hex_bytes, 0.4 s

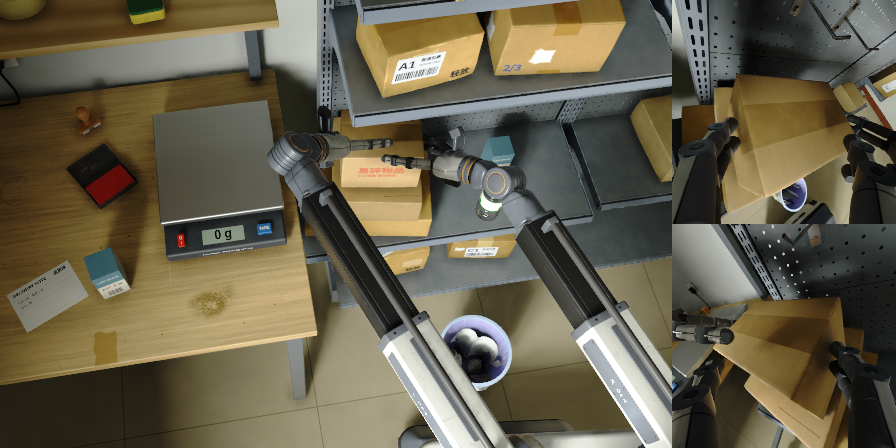R 201 1363 843, -67 47 58, 74 39 55, 117, tips 0 -75 146, 12 58 151, -12 60 151. L 78 1351 856, 56 64 53, 83 -46 -32, 117, tips 0 75 146, 12 -59 151, -12 -58 151. Camera 1680, 2 90 44, 100 -2 0

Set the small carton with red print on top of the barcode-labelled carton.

79E74254881A7FE7E50008008008008008B97CD80089A7D273885757C8268307F20008008008008007547CC8007377C5
